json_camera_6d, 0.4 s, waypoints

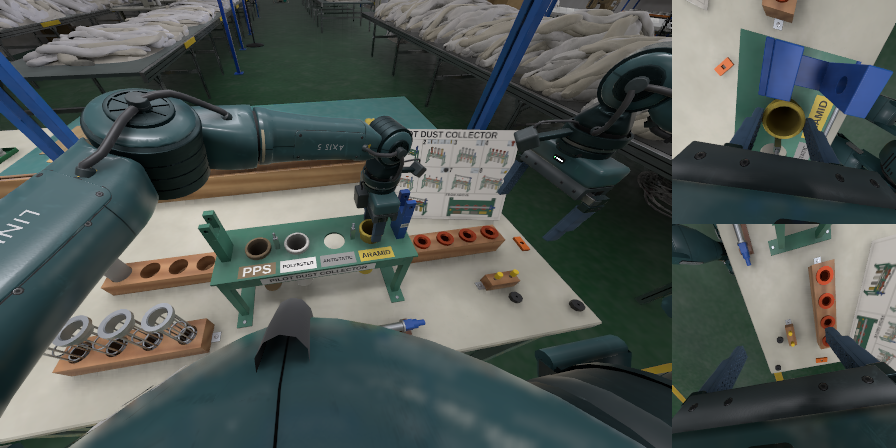R 351 -27 411, 0 67 74, -16 -73 66, 110. L 84 5 517, 0 66 75, 17 74 -66, 56. Base. Head -10 48. Camera 618, 0 -67 -75
{"right": {"position": [0.351, -0.027, 0.411], "rotation": [-0.986, 0.120, -0.112, -0.164, -0.732, 0.661], "gripper": 0.110}, "left": {"position": [0.084, 0.005, 0.517], "rotation": [0.986, -0.127, 0.107, 0.166, 0.737, -0.655], "gripper": 0.056}, "base": [0.000, 0.000, 0.000], "head": [-0.167, 0.842]}

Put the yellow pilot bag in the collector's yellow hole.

{"right": {"position": [0.352, -0.028, 0.412], "rotation": [-0.986, 0.120, -0.112, -0.164, -0.731, 0.663], "gripper": 0.110}, "left": {"position": [0.083, 0.023, 0.539], "rotation": [0.986, -0.125, 0.109, 0.166, 0.737, -0.655], "gripper": 0.048}, "base": [0.000, 0.000, 0.000], "head": [-0.167, 0.842]}
